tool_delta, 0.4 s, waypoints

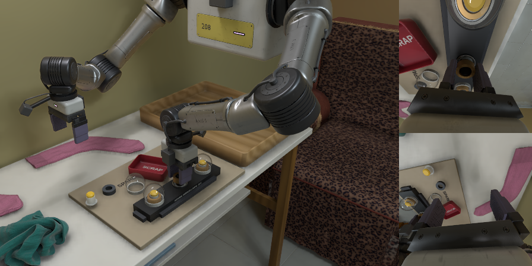R -351 500 915, 0 100 0, -76 0 65, 94. L -50 610 868, 0 100 0, 69 0 -72, 35. Base. Camera 683, 0 48 88, 100 -1 0

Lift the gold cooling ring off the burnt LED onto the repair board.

R500500500 L500500497500500569495
